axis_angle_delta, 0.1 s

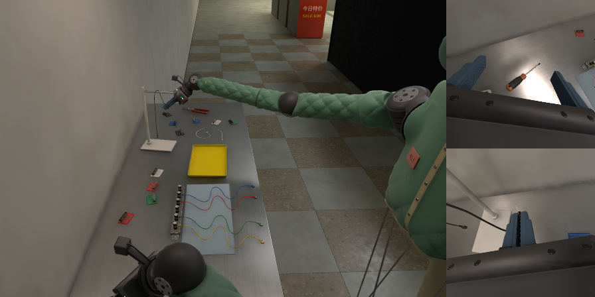R 981 -895 1016, 79 10 -61, 12 -99 0, 3. L 919 302 1119, 63 -42 -66, -55 -83 0, 110. Base. Camera 725 803 1721, -2 -87 -49, -100 2 0

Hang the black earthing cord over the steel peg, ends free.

right position: 0.5 2.9 -3.6; rotation: 0.48 -0.61 0.62 0.1; gripper: 0.0
left position: 0.0 0.0 0.0; rotation: -0.94 0.23 0.27 0.1
base: 0.0 0.0 0.0
